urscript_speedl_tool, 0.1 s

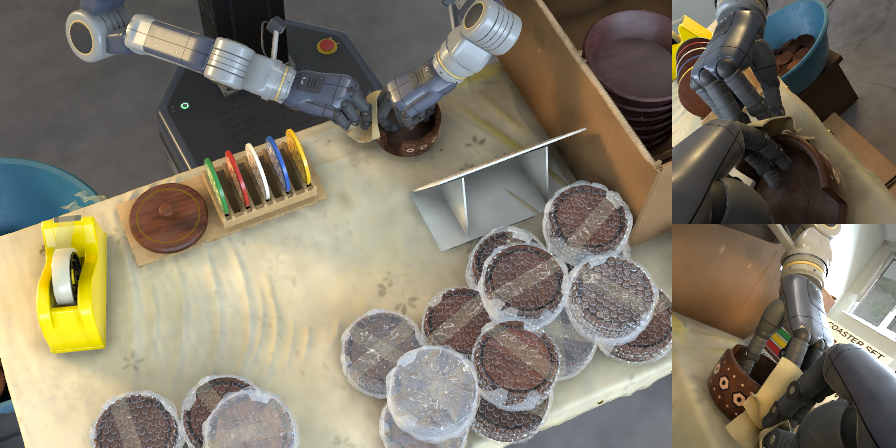R 22 1376 1005, 59 80 -13, 76 -60 -24, 0, tips 16 35 124, 23 45 124, 6 45 125, -10 44 56, -22 42 50. L 92 1382 1012, -1 100 0, 97 1 24, 44, tips 14 -19 125, 22 -83 126, 6 -72 126, -10 -37 59, -21 -37 55. Camera 1408, -2 86 51, 100 2 0

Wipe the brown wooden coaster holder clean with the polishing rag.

speedl(in_tool([-0.013, 0.000, 0.001, 0.00, 0.09, -0.10]), a=5) # right
rq_move(255) # right
set_thumb([0.000, 0.000, 0.000]) # right
set_index([0.000, 0.000, 0.000]) # right
set_middle([0.000, 0.000, 0.000]) # right
set_ring([0.000, 0.000, 0.000]) # right
set_little([0.000, 0.000, 0.000]) # right
speedl(in_tool([-0.014, 0.006, 0.002, -0.01, -0.01, 1.52]), a=5) # left
rq_move(67) # left
set_thumb([0.000, 0.000, 0.000]) # left
set_index([0.000, 0.000, 0.000]) # left
set_middle([0.000, 0.000, 0.000]) # left
set_ring([0.000, 0.000, 0.000]) # left
set_little([0.000, 0.000, 0.000]) # left
